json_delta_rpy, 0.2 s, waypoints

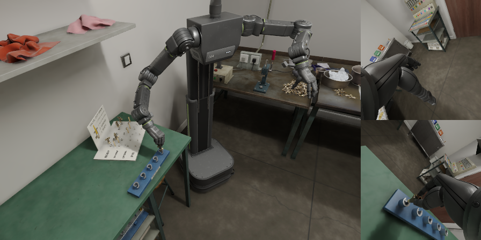R 304 -495 100, 12 -9 -99, 82 57 4, 2, tips 14 29 105, 13 50 106, 5 37 56, -8 35 49, -18 34 45. L 523 220 316, 0 0 -100, -100 0 0, 81, tips 13 10 103, 18 -89 104, 3 -90 105, -11 -90 102, -24 -88 86. Base. Camera 1047 -675 880, -71 30 -64, 44 90 -6

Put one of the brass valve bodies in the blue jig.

{"right": {"position": {"x": -0.8, "y": -0.1, "z": -0.5}, "grip": 0.00, "thumb": {"thumb_x": 0.8, "thumb_y": 7.2, "thumb_z": -2.1}, "index": {"index_x": 1.1, "index_y": -7.4, "index_z": -2.1}, "middle": {"middle_x": -0.1, "middle_y": -0.1, "middle_z": 0.6}, "ring": {"ring_x": 0.0, "ring_y": 0.1, "ring_z": -0.2}, "little": {"little_x": 0.2, "little_y": 0.0, "little_z": 0.0}}, "left": {"position": {"x": -0.1, "y": 0.1, "z": 0.1}, "rotation": {"roll": 0.0, "pitch": -0.1, "yaw": 0.0}}, "base": {"forward": 0.1, "left": 0.1, "turn_left": 0.0}}
